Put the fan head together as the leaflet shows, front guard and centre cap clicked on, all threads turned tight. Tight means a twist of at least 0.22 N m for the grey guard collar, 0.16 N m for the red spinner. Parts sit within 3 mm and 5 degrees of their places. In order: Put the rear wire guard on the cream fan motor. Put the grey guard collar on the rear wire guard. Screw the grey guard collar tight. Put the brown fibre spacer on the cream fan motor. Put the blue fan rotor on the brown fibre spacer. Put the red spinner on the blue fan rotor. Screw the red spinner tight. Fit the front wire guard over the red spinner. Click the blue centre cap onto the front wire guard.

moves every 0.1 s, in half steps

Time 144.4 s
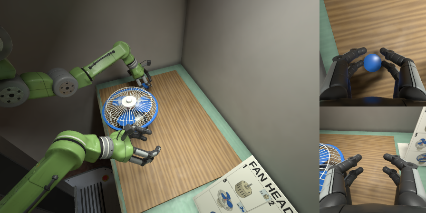C550 R491629318573557538546500411050t518467647i518533646m482533647r482467647e392612242 L481667436544590504509500400033t519525646i518476646m482470647r482530647e400614378

L499456499r500495500
L499470499m500505499
L499488499m500506499r500494499
Lr500494499
Lm500507499r500493499
hold
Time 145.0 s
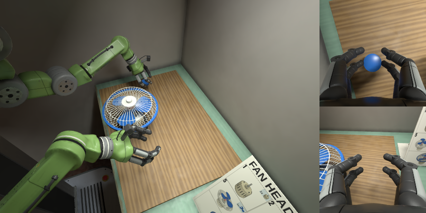C550 R491629318573557538546500411050t518467647i518533646m482533647r482467647e392612242 L481661436544590504509500400038t519527646i518473646m482470647r482530647e400612378

Lr500493499
L504486493m500508498r500492498
L516462482
L529434467m500509498r500491498
L539410450
L542398434m500509498r500491498
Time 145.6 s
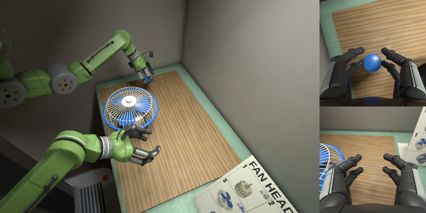C550 R491629318573557538546500411050t518467647i518533646m482533647r482467647e392612242 L486650430544590504509500400038t519527646i518473646m482470647r482530647e402608377

L541394421m500510498r500490498
L532400408e514470476
L521408396e507484472
Re500500500 L504420387m500511498r500489498e501502469
L489432379e491510464
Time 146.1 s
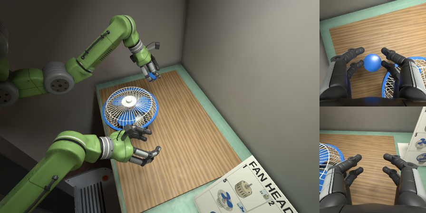C550 R491629318573557538546500411050t518467647i518533646m482533647r482467647e392613242 L493626406544590505509501400039t519527646i518473646m482470647r482530647e404603370

Re500500500 L469446376m500512497r500488497e480516461
Re500498500 L451462377e465520459
L435480386e442516458
L423500397m500513497r500487497e424514462
Re500502500 L422512417e422516472
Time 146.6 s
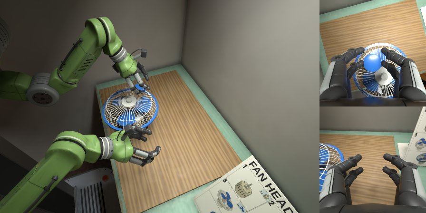C550 R491629318573557538546501411050t518467647i518533646m482533647r482467647e392613242 L480618377545589505509501400039t519527646i518473646m482471647r482529647e392608360

L434516441
L456514464r500486497
L479510484m500514497
hold
L500500500499500501500
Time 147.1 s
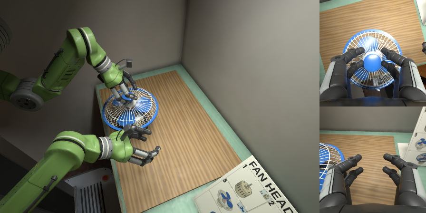C550 R491629318573557538546500411050t518467647i518533646m482533647r482467647e392613242 L470620368544590504509500400039t519527646i518473646m482471647r482529647e382610357

L500500500m500515496r500485496
hold
hold
L497506500m500516496r500484496
L499514499
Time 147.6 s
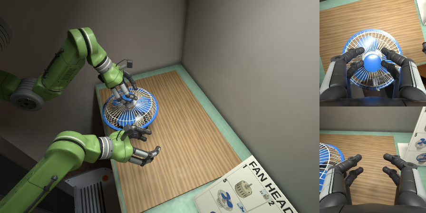C550 R491629318573557538546500411050t518467647i518533646m482533647r482467647e392613242 L470621368544590504509500400039t519527646i518473646m482471647r482529647e382610357

L499516499
L500512500
L499510501m500517496r500483495
L499508501
L500508500
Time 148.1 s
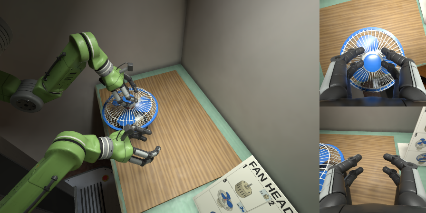C550 R491629318573557538546500411050t518467647i518533646m482533647r482467647e392613242 L470624368544590504509500400039t519527646i518473646m482471647r482529647e380612357

L500508500r500483495
L499506499
Lm500518495r500482495
hold
Lm500519495
Lt500504500i500497500m500516496r500485496
L500500500t500507500i500494500m500512496r500489496
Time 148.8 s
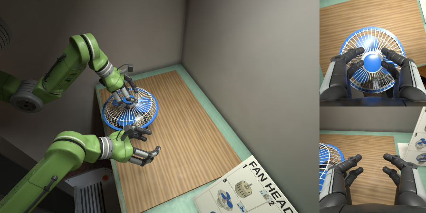C550 R491629318573557538546500411050t518467647i518533646m482533647r482467647e392613242 L471625368544590504509500400040t519528646i518472646m482471647r482528646e380612357

L500498500m500512497r500490497
Lm500511497r500491497
L499496499m500510497r500491498
L500486500m500509497r500492498
L501476499t500498500i500503500m500506499r500495499
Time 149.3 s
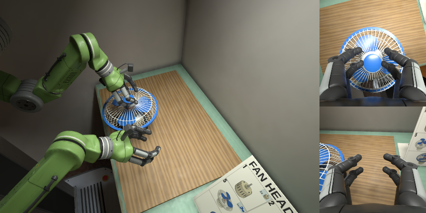C550 R491629318573557538546500411050t518467647i518533646m482533647r482467647e392613242 L471625368544590504509500400051t519534646i518467646m482471646r482529646e381611357

L500472500t500492500i500508500m500501500r500499500
L499476499t500488500i500512500m500500501r500500501
L500484500t500488500i500512500m500500501r500501500
L500492500t500488500i500511500
Lt500495498i500508497m500512497r500488497
